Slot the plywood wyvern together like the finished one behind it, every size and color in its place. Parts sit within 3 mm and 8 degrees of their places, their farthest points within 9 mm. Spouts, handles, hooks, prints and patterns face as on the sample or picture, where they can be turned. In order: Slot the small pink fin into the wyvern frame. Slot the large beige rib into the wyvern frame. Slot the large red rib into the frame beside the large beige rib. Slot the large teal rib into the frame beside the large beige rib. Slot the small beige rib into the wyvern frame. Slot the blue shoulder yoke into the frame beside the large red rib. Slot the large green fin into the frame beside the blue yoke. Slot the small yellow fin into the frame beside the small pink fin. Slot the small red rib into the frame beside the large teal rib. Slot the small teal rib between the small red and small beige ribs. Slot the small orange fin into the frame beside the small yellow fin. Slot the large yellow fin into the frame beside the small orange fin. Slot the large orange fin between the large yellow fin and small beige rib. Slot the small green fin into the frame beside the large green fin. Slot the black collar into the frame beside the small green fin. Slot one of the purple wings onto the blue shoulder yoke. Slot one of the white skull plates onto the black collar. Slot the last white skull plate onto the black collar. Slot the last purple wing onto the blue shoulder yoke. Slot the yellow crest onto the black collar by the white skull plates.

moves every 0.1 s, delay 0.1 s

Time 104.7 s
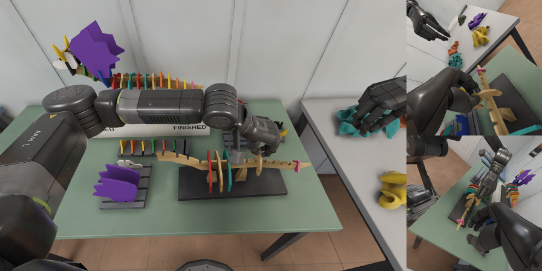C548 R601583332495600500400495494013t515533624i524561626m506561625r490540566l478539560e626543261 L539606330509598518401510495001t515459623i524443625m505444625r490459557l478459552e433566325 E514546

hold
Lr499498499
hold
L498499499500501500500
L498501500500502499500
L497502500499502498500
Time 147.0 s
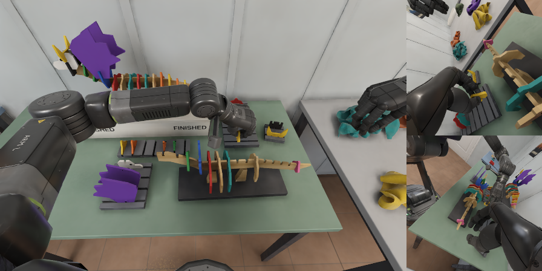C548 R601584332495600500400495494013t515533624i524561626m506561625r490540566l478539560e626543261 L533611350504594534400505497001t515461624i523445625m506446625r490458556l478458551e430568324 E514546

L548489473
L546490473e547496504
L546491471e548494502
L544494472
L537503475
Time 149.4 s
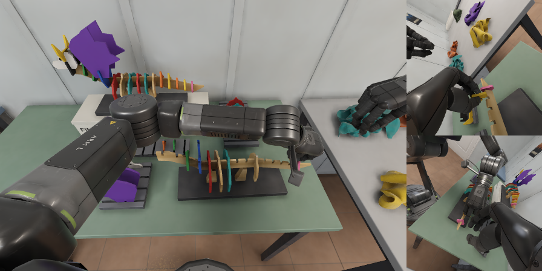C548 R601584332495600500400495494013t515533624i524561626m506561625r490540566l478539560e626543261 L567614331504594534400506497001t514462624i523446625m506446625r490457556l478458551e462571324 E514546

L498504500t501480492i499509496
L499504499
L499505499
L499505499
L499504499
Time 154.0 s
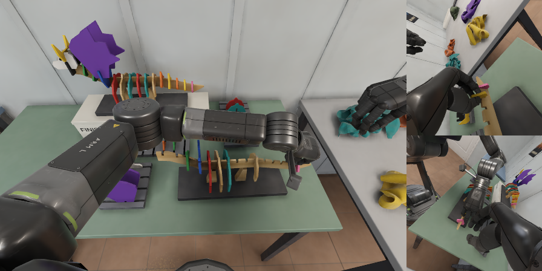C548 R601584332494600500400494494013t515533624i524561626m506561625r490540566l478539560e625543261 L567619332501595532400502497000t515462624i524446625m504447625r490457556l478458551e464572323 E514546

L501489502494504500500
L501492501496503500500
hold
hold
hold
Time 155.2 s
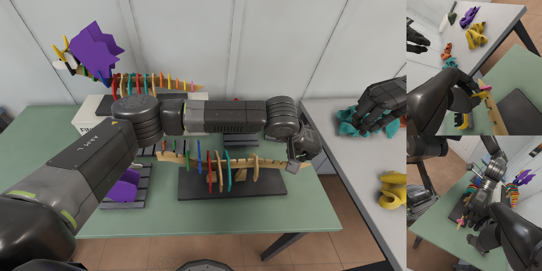C548 R601584332495600500400495494013t515533624i524561626m506561625r490540566l478539560e626543261 L568616332502597526400502502000t515461624i524446625m503447624r490457556l478458551e464571324 E514546

L498491499502500499500
L498485498503501498500
L497485496504501498500
L496492495504501499500t500475489i497512495m502512494
L496502496504501499500
L498510498
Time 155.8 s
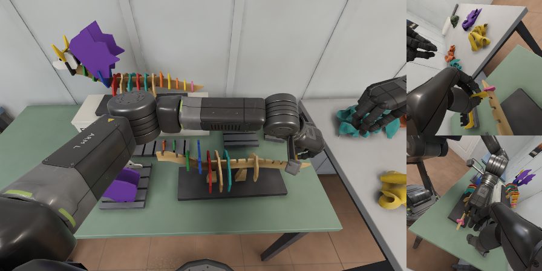C548 R601584332495600500400495494013t515533624i524561626m506561625r490540566l478539560e626543261 L567611332505595531400504503000t515461624i523446625m505446625r490457556l478458551e462569325 E514546

L499509499501500499500
L499502499
hold
hold
hold
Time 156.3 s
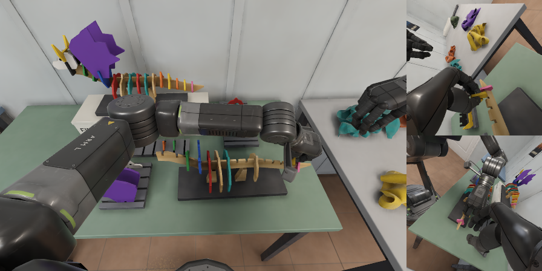C548 R601584332495600500400495494013t515533624i524561626m506561625r490540566l478539560e626543261 L567614331506594533400505503000t514461624i523446625m507446625r490457556l478458551e462571324 E514546

hold
hold
L499498500
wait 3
L500501499501498499500
L500502499501495499500e502501499
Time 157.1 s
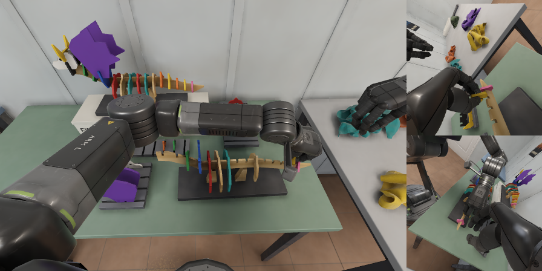C548 R601584332495600500400495494013t515533624i524561626m506561625r490540566l478539560e626543261 L567615332506594533400505502000t514461624i523446625m507446625r490457556l478458551e462571324 E514546

L499504498501496499500
L499504499
L498505499
L498504500
L499505499
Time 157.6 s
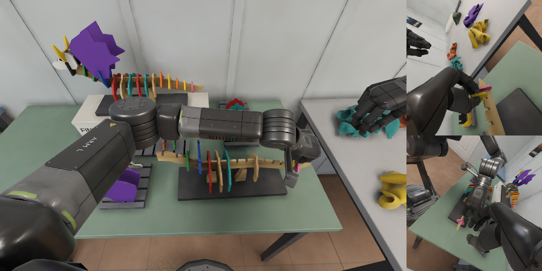C548 R601584332495600500400495494013t515533624i524561626m506561625r490540566l478539560e626543261 L567617331505594534400506499000t514461624i523446625m507446625r490457556l478458551e462573324 E514546

L499505499t502475489i498510496
L499506500
L499507500
L499508500
L498508500
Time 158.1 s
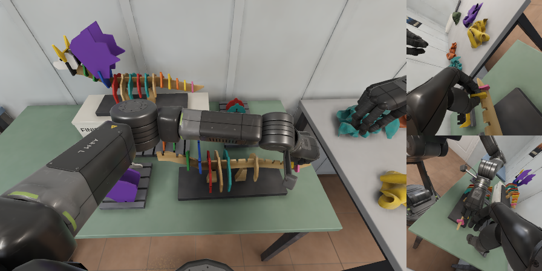C548 R601584332495600500400495494013t515533624i524561626m506561625r490540566l478539560e626543262 L567619331506594534400506499000t513461624i523446625m507446625r490457556l478458551e462574324 E514546

hold
hold
L498500500t505474488i498511496m498514492
L498496500t505473487i498511495
L498492500500499499500i498512495m499515491
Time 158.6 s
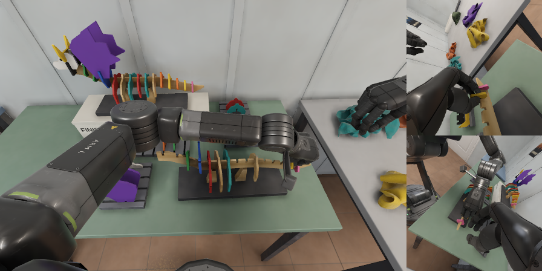C548 R601584332494600500400494494013t515533624i524561626m506561625r490540566l478539560e626543262 L567619331505594534400506499000t514461624i523445625m502446625r490457556l478458551e462574324 E514546

L498488500500498497500m503515491
L499486499500497496500t502474488i497514494
L499487499500497496500
hold
Lt504481491i496516493m502505498
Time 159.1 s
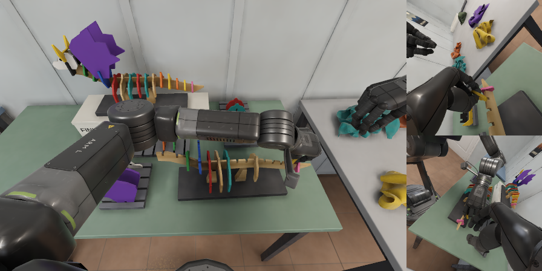C548 R601584332495600500400495494013t515533624i524561626m506561625r490540566l478539560e626543261 L567615332509594534401511495000t513455622i524444625m503453621r490457556l478458551e461574324 E514546

hold
hold
hold
Lt505481491i498518492m501507496
hold
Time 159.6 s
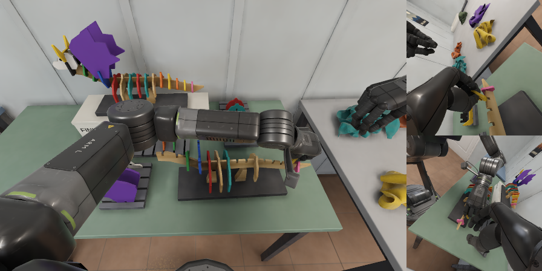C548 R601584332495600500400495494013t515533624i524561626m506561625r490540566l478539560e626543261 L567615332509594534401511495000t514455622i523444626m504452622r490457556l478458551e461574324 E514546

L498499498
hold
L499499499t504479490i494512495
hold
hold
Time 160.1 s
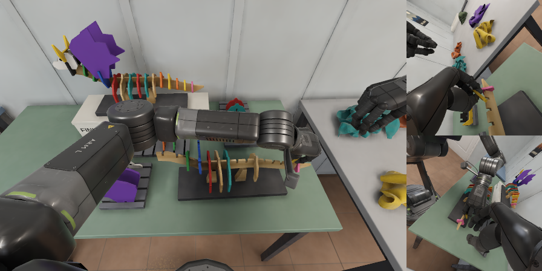C548 R601584332495600500400495494013t515533624i524561626m506561625r490540566l478539560e626543261 L567615331509594534401511495000t514454622i526445625m504452622r490457556l478458551e461574324 E514546

hold
L498497499501496497500i495515494m501508496
L498496499503493493500
L498495498505490490500
L498495498506487489500e497517495
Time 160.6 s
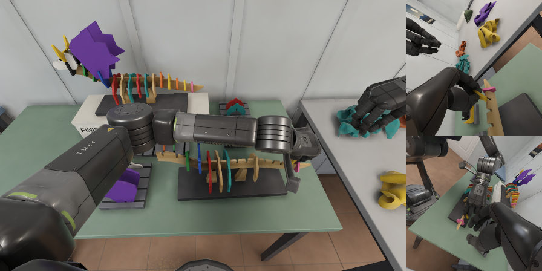C548 R601584332495600500400495494013t515533624i524561626m506561625r490540566l478539560e626543261 L567614331513591539403520487000t515454622i526444626m506452623r490457556l478458551e459578323 E514546

L498495497506486489500i494517493m499509495
L498495497506487489500
L497494497506487488500
L497495498506487488500
L497496497506487488500
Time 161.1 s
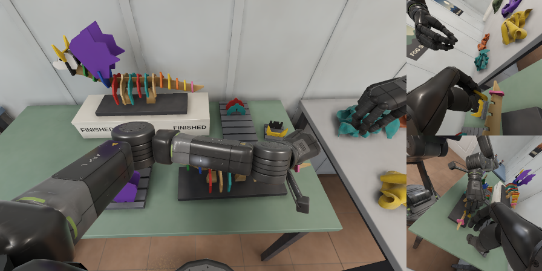C548 R601584332495600500400495494013t515533624i524561626m506561625r490540566l478539560e626543261 L566611331520583552415541467000t515455622i523442627m505453622r490457556l478458551e459589318 E514546

L496496497506487488500
L496499496507486488500
L496502497507486489500t502478489i497519492m500506496
L497504497506487489500e510518485
L498505498506487488500e511516485
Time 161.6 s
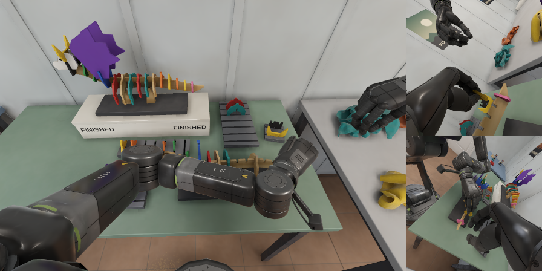C548 R601584332495600500400495494013t515533624i524561626m506561625r490540566l478539560e626543262 L565611330522572566436562454000t515455622i524443627m506453622r490457556l478458551e462600311 E514546

L499505498506487488500
L499506498506487489500t502485494i497514495m500503499
L499507498505489491500
L499507498504492494500
L498504499502496497500
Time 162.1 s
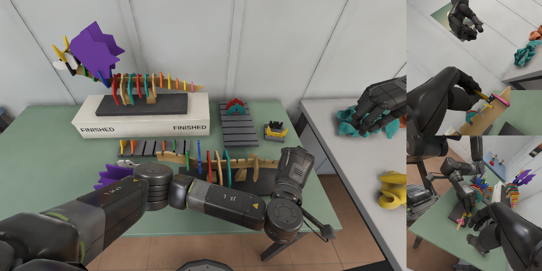C548 R601584332495600500400495494013t515533624i524561626m506561625r490540566l478539560e625543262 L565615330520562576458575450000t516455623i525442627m506453623r490457556l478458551e468608303 E514546

Lt501486493i496514495
L499500500m499504498
hold
L499499499
L498498500498501500500
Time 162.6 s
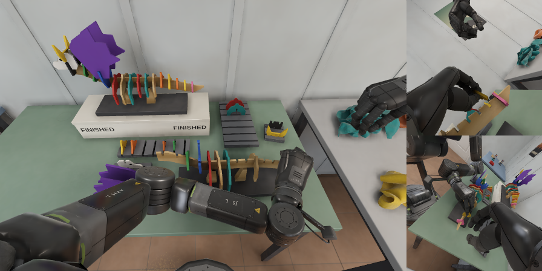C548 R601584332495600500400495494013t515533624i524561626m506561625r490540566l478539560e626543262 L565615330520561577459576450000t516455622i525443627m505453623r490457556l478458551e468608302 E514546

L498498501496503501500t502485493
L498498501493505502500t502484493
L498497501491506503500
L498497503489506504500t502483493
L498497504487507505500t502483492i496514494e492490512
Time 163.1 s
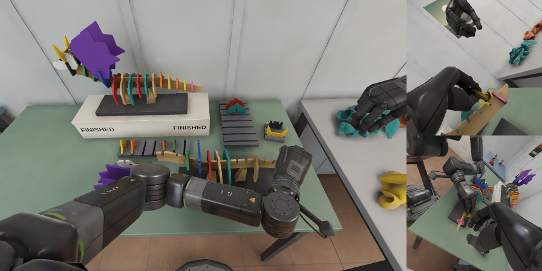C548 R601584332495600500400495494013t515533624i524561626m506561625r490540566l478539560e626543262 L565615331522572566451567444000t516454622i525443627m505453623r490457556l478458551e465607305 E514546

L498497503487508505500i496515494m500505498
L498497502488508504500t502482491m500505497
L498497501490507503500i496516494m500506497
L498498502491505502500t502481491
L499498501494503502500
